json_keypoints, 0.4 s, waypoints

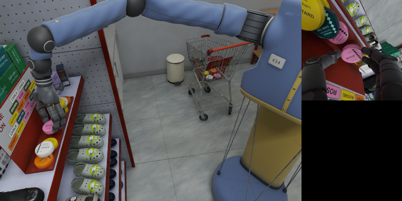R 1020 -512 1164, 25 12 -96, -34 94 2, 58, tips 0 -41 176, 15 37 178, -15 42 178. Base. Camera 1002 258 1764, -42 -64 -64, -80 60 -8
{"arm": {"points": [990.0, -525.9, 1279.6, 1033.6, -548.9, 1163.4, 1007.2, -475.1, 1165.3], "thumb": [0.0, -41.5, 176.3], "index": [15.2, 36.9, 177.8], "middle": [-15.2, 41.9, 178.0]}, "base": [0.0, 0.0, 0.000]}

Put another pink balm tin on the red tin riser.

{"arm": {"points": [993.4, -520.9, 1266.5, 1032.8, -540.2, 1150.4, 1010.4, -480.6, 1150.3], "thumb": [0.0, -30.5, 174.3], "index": [15.2, 28.3, 176.0], "middle": [-15.2, 29.9, 175.1]}}
